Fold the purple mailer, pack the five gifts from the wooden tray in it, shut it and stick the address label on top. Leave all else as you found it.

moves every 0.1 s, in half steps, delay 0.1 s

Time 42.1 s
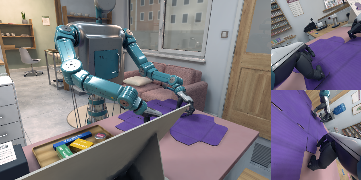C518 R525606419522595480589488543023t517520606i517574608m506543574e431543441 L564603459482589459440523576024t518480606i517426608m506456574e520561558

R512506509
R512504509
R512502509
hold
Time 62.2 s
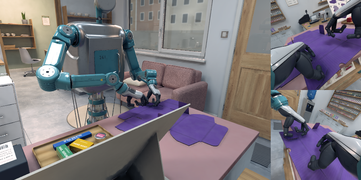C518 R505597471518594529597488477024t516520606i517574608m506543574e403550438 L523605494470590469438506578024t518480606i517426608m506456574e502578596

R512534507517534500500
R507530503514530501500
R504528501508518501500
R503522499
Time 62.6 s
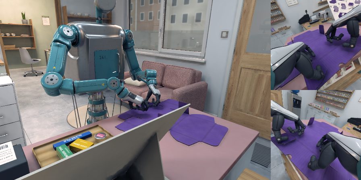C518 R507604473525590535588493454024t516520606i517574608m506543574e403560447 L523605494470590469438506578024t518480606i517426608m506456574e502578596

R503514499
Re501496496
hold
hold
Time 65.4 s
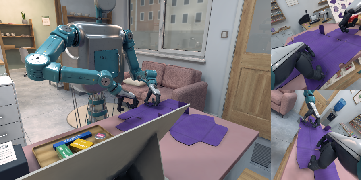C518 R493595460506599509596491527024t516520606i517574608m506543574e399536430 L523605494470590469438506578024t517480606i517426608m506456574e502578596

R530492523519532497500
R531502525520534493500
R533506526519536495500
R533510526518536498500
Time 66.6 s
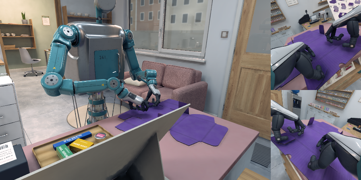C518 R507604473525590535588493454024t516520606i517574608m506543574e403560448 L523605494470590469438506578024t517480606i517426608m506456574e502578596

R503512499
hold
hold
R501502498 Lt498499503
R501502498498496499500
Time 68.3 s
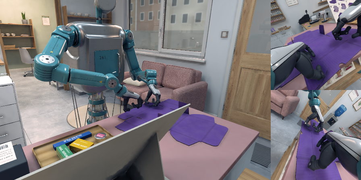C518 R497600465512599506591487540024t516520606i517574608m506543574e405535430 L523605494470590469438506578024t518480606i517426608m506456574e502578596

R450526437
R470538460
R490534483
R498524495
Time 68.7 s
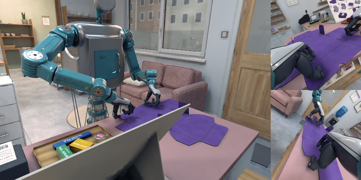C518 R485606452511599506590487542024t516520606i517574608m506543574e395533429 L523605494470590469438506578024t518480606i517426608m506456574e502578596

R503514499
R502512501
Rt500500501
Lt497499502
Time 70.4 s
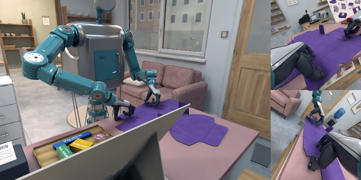C518 R487606454516599507589483542025t516518607i516574608m506543574e395534430 L523605494470590469438506578024t517480606i517426608m506456574e502578596

R506486502499500504500t502501499
R507484505499500504500t502502499e509486495
hold
hold
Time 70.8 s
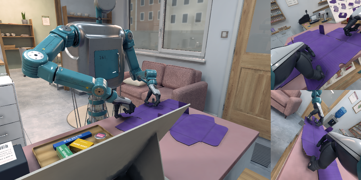C518 R488603455513599506589485542025t516519607i516574608m506543574e396532429 L523605494470590469438506578024t517480606i517426608m506456574e502578596

Rt502502499
hold
R504500501499500502500
R507492505500500506500
R510484508499500508500t502502500 Lt498499503
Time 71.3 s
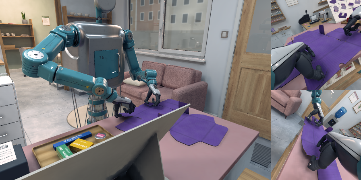C518 R488603455513599506590486542024t516519606i516574608m506543574e396531429 L523605494470590469438506578024t517480606i517426608m506456574e502578596

R513480511499504508500
R516480515502508507500
R519478516504516506500 Lt498499502
R523478518509522504500
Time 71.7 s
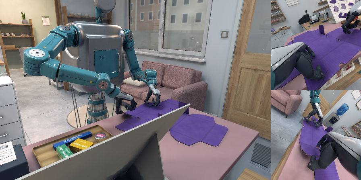C518 R489598456507600505591491540024t516519606i516574608m506543574e398530428 L523604494470590469438507578024t517480606i517426608m506456574e502578596

R528482522514526501500
R530488523515530500500
R532494523519534497500t501502500
R531500525520536493500
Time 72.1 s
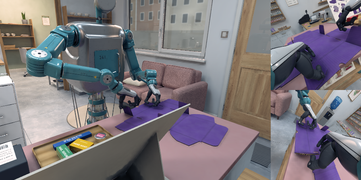C518 R494594461507599512597490522023t518520606i516574608m506543574e401531429 L523605494470590469438506578024t518480606i517426608m506456574e502578596

R532506528519536495500
R534510528518536498500
R533516526517536500500t501500500
R530524523517534500500t500499500
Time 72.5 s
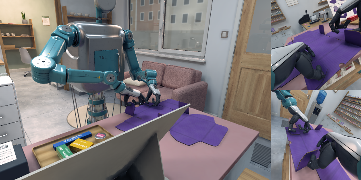C518 R501594467514596523599487494022t518521606i516574608m506543574e403540432 L523605494470590469438506578024t518480606i517426608m506456574e502578596

R523532518519534501500
R518536514519536501500
R512534509517534500500
R507532503514530501500e498534527
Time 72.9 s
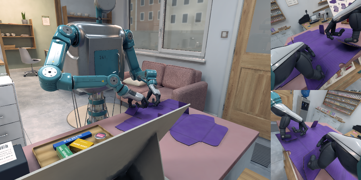C518 R506600472521592532594490467023t518520606i516574608m506543574e405551439 L523605494470590469438506578024t518480606i517426608m506456574e502578596

R504528500508518501500t500499501
R503522499
R502514501
hold
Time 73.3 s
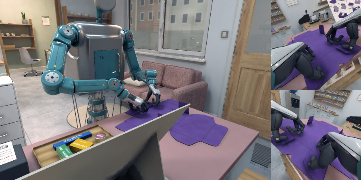C518 R507605473525590535588493453024t518520606i516574608m506543574e404556444 L523605494470590469438507578024t518480606i517426608m506456574e502578596

Rt499499501 Lt498500503
hold
R501506498t499501501i500497500 L496520499
R496484494t499507501i501492500 L497512497
R491456490498498499500t500511500i502489500 L497500497
R486444492489488496500t500507500i500498500 L498486495
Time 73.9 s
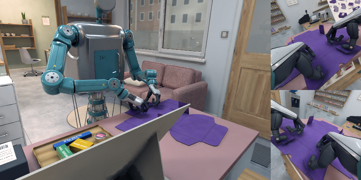C518 R507604473525590535588494453020t517522606i517570608m506543574e404556443 L523604494470590469438506578024t517480606i517426608m506456574e502578596

R480454496479478494500t500507497i501493496m500500498 L498472495
R478468502469468492500t501514494i502486492m500500497 L500460496
R476478506463462490500t502519490i504480488m500500497 L500458496t500500499
R476480508461458489500t502517492i503484493m500500497 L501460492t501500498
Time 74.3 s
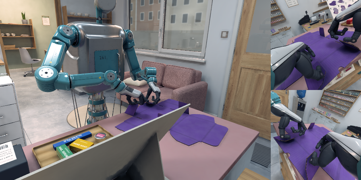C518 R502593471525594523594482473000t518537603i519556602m506543572e400548437 L523598493471590469438507578024t516480609i517426608m506456574e503578594

R472482506461458491500t502511496i502491498m500500497 L501462486
R470484505461460491500t499491505i498509507m500500502e483462478 L502466473503500497500
R470484505462460492500i498509505m500500502 L501472460506502496500e523490447
R470484505462460492500 L502476451509502495500e537480444
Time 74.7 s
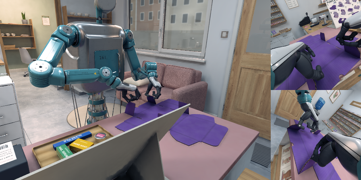C518 R497590472527596504596472505000t518541603i519553604m506543569e397543434 L523591489471591469438507578024t516480607i517426608m506456574e505577589

R471484508462458492500m500500502 L503480448509502495500e545472445
R471484508461458489500 L504480446509502495500e545468445
R470484505461460489500m500500502 L503480448508502497500e542466448
R470486505462460492500m500500502 L504482452506502496500e538466453
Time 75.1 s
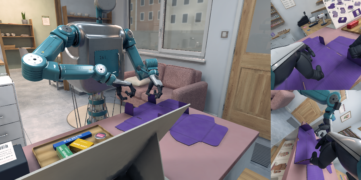C518 R490585473538591484585473546005t517532606i518562608m506543573e391533430 L524586477475594477440504580024t516480607i517426608m506456574e516569573

R470488505462460492500 L502484458507502494500e536466458
R473490504461458491500 L501486464507502494500e533466461
R476494501463462490500 L501488470506502496500e520472465
R492514493476474495500 L501492477506502496500
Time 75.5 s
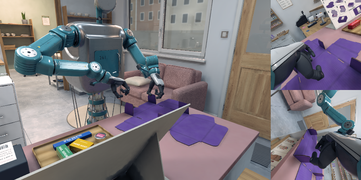C518 R485583473549583473567483572005t517532606i518562608m506543574e388528428 L525583469478596481441502581024t516480607i517426608m506456574e522564567

R508530486490488498500 L501494481506502496500
R511524489 L502496490
L501498498503500499500
R502502501
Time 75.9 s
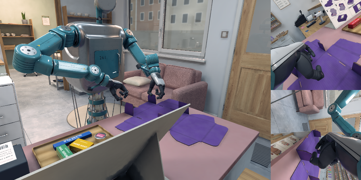C518 R485586471555578471557490581005t517532606i518562608m506543574e389527428 L525581465480597486442500582024t516480607i517426608m506456574e523561561

L500500500
hold
Lt500502504i499496506m500500505
Lt502510513i500486515m499499521
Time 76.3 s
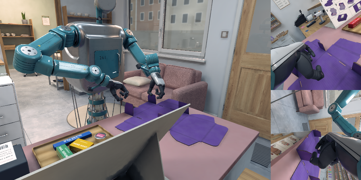C518 R486587471555578471558490581005t517532606i518562608m506543574e389527428 L525581466480597486442500582024t516480607i517426608m506456574e523560561

Lt500521517i502475516m498478542
Lt499527512i504474509m498445544
Lt500521504i505485502m499447528
Lt498512499i503494499m500460508
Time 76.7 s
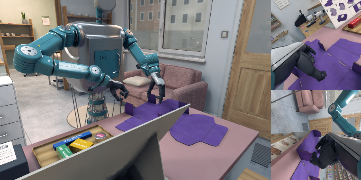C518 R486586471555578471558490581005t517532606i518562608m506543574e389527428 L525581466480597486442500582068t517500624i518400625m504435617e523560561

Lm500482500
hold
hold
Re491514507
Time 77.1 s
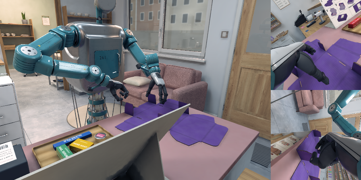C518 R486586471555578471558490581005t517532606i518562608m506543574e389527428 L525581466480597486442500582096t515512623i521395624m504394626e523560561

Re484528513
Re481534516
Re480536518
Re481538521
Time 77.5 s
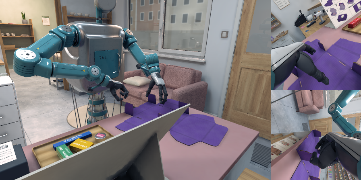C518 R486587471555578471558490581005t517532606i518562608m506543574e386532430 L525581466480597486442500582096t515512623i521394624m504394626e523560561

Re482538523
Re482540525
Re483542528
Re484544530
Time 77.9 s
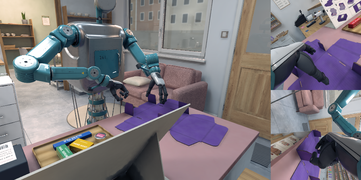C518 R486586471555578471557490581005t517532606i518562608m506543574e382540435 L525581466480597486442500582096t515512623i521394624m504394626e523560561

Re484544535
Re487546538
Re489550543
Re491548544
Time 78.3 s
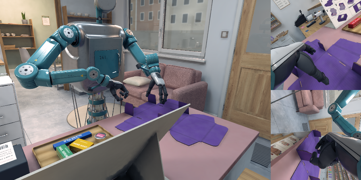C518 R486586471555578471557490581005t517532606i518562608m506543574e379552444 L525581466480597486442500582096t515512623i521394624m504394626e523560561

hold
hold
R500500500
hold
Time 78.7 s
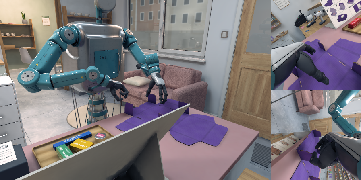C518 R486586471555578471558490581005t517532606i518562608m506543574e378555448 L525581466480597486442500582096t515512623i521394624m504394626e523560561

hold
R501506498 L499518502t500495501i500510501m500505499
R504512495 L500536504t500490502i500515502m500511500
R507514494 L500552504t500487501i500514501m500512500
R509514495 L499556502t500489500i500506500m500511500
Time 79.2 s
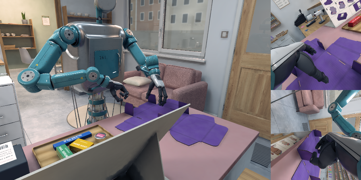C518 R486588471555578471558490581005t517532606i518562608m506543574e378555448 L525585466480597486442500582091t515507624i521404625m504399625e522562562

R507514494 L500556500t500497500i500502500m500505500
R507512494497502501500 L500552500t500497500m500504500
R506510496e505512509 L500542500t500493500i500505500
R508510497500500500500e505510509 L500532500t500499500i500501500
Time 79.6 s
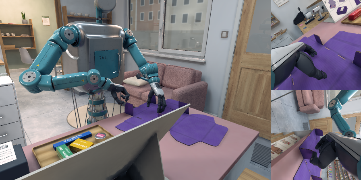C518 R488591469554578470558491581005t517532606i518562608m506543574e380557449 L525598466480597486442500582073t515497625i521410626m504410625e519565565

R506512496 L500526500t500495500i500504500m500503500
R507510494 L500520500t500502500i500498500m500501500
R508510497 L499520502m500499500
R508508497 L499524502
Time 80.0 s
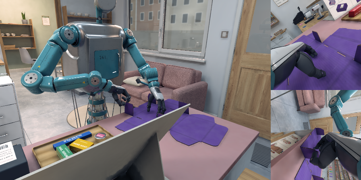C518 R489593469555578470558491581005t517532606i518562608m506543574e380558449 L525601466481597485442501582066t515494625i521413626m504412625e518566566

R505506498 L499528504
L497532503m499497502
R501502498 Lm499496502
Lm499494503
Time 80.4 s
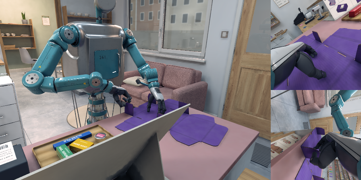C518 R490594468555578470558491581005t517532606i518562608m506543574e381558450 L525602465481597484442502582069t515496624i521411626m504414624e518566565

Lt500499500
Lm500493503
Rt500502500i500497500 Lm500492503
Rt500505500i500495500 Lt500498500m500491503
Lm500490503
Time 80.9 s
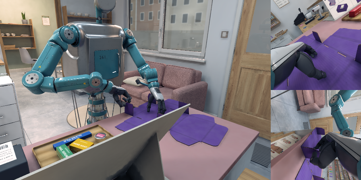C518 R490594468555578470558491581004t517533606i518561608m506543574e381558449 L525602465482597484442503582069t515497624i521411626m504414624e518566565

Ri500495500
Ri500495500 Lm499489503
Rt500501500i501495500 Lt500498500
Rt500502500i500495499 L498532506505502504500m499488503
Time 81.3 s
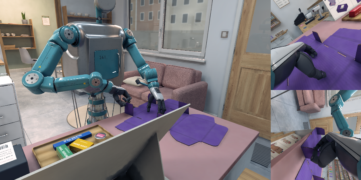C518 R490594468555578470558491581000t517537606i519554608m506543574e381558449 L525602465482597484442503581069t515496624i521411626m504413624e518566566

Lm500487503
Rt501500499i501497498
Rt501505496i501494496m500500497 Lm500487503
Rt501510493i502490493 Lm499486503
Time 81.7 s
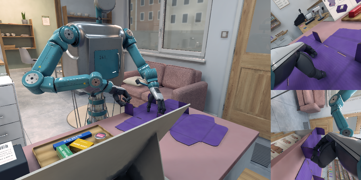C518 R490594468555578470558491581000t518537606i519552608m506543574e381558449 L525602466482597483442504582069t516496624i521411626m504413625e518566566

Rt501511493i502490493m500500497
Rt501512494i502488493m500500497 Lm499485503
Rm500500497 Lt499499501m499484502
Rt501512493m500500497
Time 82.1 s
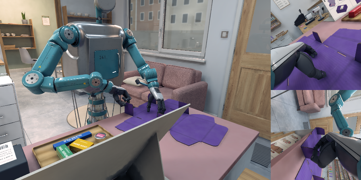C518 R490594468555578470558491581000t518538606i520551608m506543569e381558449 L525602466483597483442504582068t515495624i521411626m504413626e518566566

Rm500500497 Lm499483502
hold
R504500495503500503500m500500497 Lm500482501
R517494483519500523500
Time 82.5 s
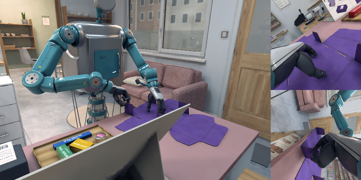C518 R490594468554578470558491581000t518538606i520551608m506543567e381558449 L525602466482597483442504582068t515495625i521411626m504413626e518566566

R533484470537500543500 Lm500482501
R543484461546500553500m500501498 Lm499484501
R548486461546500553500 Lt500498500i500503500m500499500
R547492463536500544500 Lt499492499i500508500m500507499
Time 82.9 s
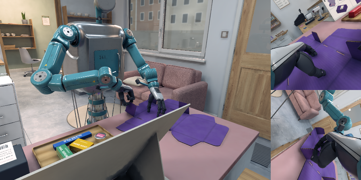C518 R495591464523597497562488577000t518538605i520551608m506544564e402554442 L525602465482597483442504582068t517491625i521412626m504405626e518566566

R544500464528500533500 Lt500484499i500513500m500511499
R542508465516500519500 Lt499486499i500508500
R541514467 Lt499491500i500501500m500510501
R539522466 Lt499495500i500495500m499507501
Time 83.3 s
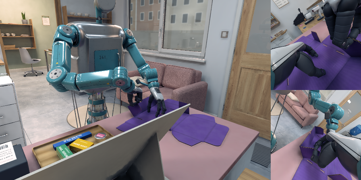C518 R502590459508599510564487576000t518538605i520552608m506544563e415552441 L525602465481597484443502582060t517489625i521422626m505407624e518566566

R537528467 Lt498499500i500493500
R535534471 Lt498500500i500494500m499505501
R531536476 Lt498501500i500496500
R519526484 Lt498502500i500497500
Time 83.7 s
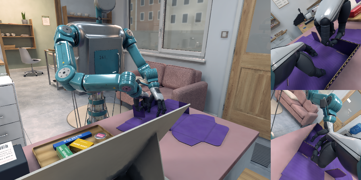C518 R509595453507599510564487576000t518538605i520551608m506544563e424550443 L525602465481597484443503582064t517490625i521415626m505408624e518566566

R507514492 Lt498502500m500504501
Lt498503500i500498500
Lm500503501
L495528507t498495500i500507500m499509501
L498510506506498502500t499481498i500517499m499514500
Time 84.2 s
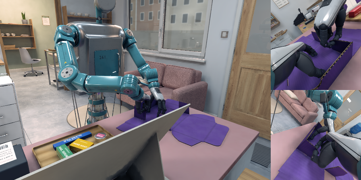C518 R511597452507599510564488576000t518538605i520551608m506544563e427550444 L526602465481597484443503582066t517491625i521412626m505408624e518566566

L499486504t501466493i500525496m500519499
L500458500503498503500t503459487i499528493m500523497
L501432496499496502500t503466486i499524492m500519496
L502430505500496500500t498516505i501491503m499498502
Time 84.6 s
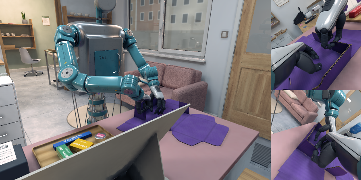C518 R511597452507599510564488576000t518538605i520551608m506544563e426550444 L525598466481597485442501581013t518460619i521438622m505426623e519565565

L502458507t497520509i501492505m499497503
L502486505i501494504m500499503
L500500500502500501500
Lm500504500
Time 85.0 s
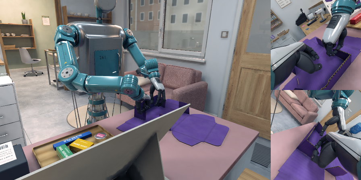C518 R511597452507599510564488576000t518538605i520551608m506544563e426550444 L526588467481597485440501580023t515470624i521434625m504429625e520563564

Lm500502500
R500500500 L500500500m500503500
hold
Rt502512494i502488491m500501499
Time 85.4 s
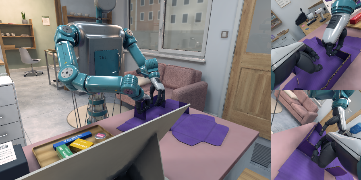C518 R511596452507599510564488576000t518538605i520551608m506544563e426550444 L525588466481597486440500580022t515472624i521435626m504434625e521563563

hold
hold
hold
L501490503500498500500
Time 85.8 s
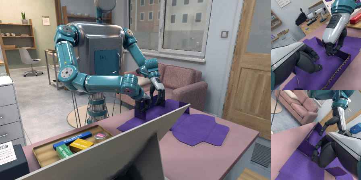C518 R511596452507599510564488576000t517538605i519552608m506545562e426550444 L525588466481597486440500580021t515472624i521435626m504435625e521563563

L501476513500496500500e519490507
L499474545500486500500e526494532
L497478574503478499500e506516550
L494484586503474497500
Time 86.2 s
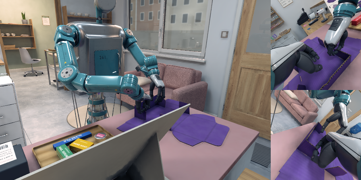C518 R511596452508599510564488576000t517538605i519552608m506545562e426550444 L526584471482597484436501577021t515472624i521435626m504435625e524562566

L493492577503472497500
L494510554503478499500
L494526532503486499500
L493536512
